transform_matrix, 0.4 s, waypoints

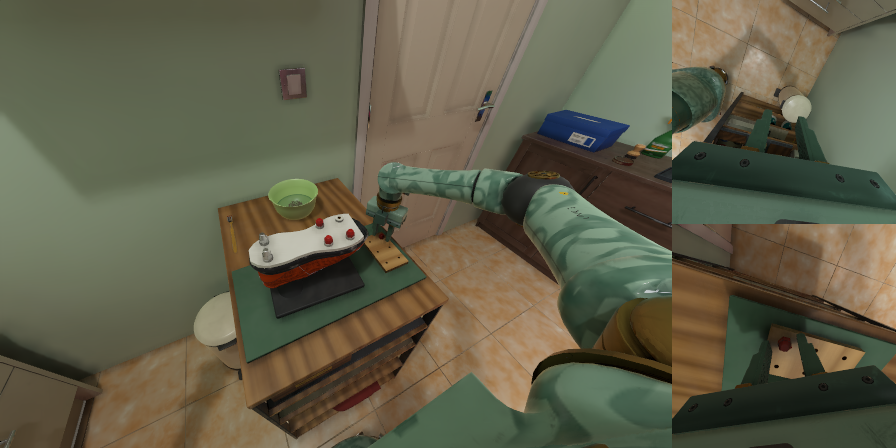R 543 -395 38, 0 0 -100, -87 -49 0, 36. L 475 413 262, 13 5 -99, 97 18 14, 34. Base. Head -26 43. Camera 151 -37 554, 66 -33 -68, -44 -90 0
right matrix: 0.487 -0.873 0.004 0.543 -0.873 -0.487 0.003 -0.395 -0.001 -0.005 -1.000 0.038; gripper: 0.036
left matrix: -0.186 0.974 0.130 0.475 0.982 0.180 0.054 0.413 0.029 0.138 -0.990 0.262; gripper: 0.034
base: 0.000 0.000 0.000
head: -0.458 0.744

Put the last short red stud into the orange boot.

right matrix: 0.479 -0.878 0.004 0.542 -0.878 -0.479 0.003 -0.395 -0.001 -0.005 -1.000 0.038; gripper: 0.000
left matrix: -0.186 0.974 0.130 0.475 0.982 0.180 0.054 0.414 0.029 0.138 -0.990 0.262
